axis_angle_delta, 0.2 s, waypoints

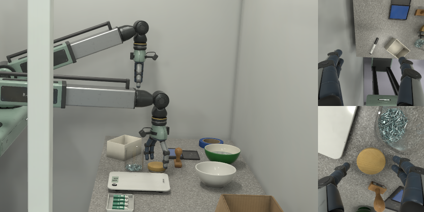R 699 -72 42, 1 0 -100, -50 87 0, 98, tips 0 -59 145, 12 57 146, -12 57 146. L 615 286 289, 0 0 -100, 0 -100 0, 126, tips 0 75 145, 12 -74 147, -12 -74 147. Camera 595 -1936 672, 5 98 -21, 100 -4 5

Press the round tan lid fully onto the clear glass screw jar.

right position: -0.1 0.0 -1.5; rotation: 0.24 -0.97 0.07 0.1; gripper: 9.8; thumb: 0.0 0.0 0.0; index: 0.0 0.0 0.0; middle: 0.0 0.0 0.0
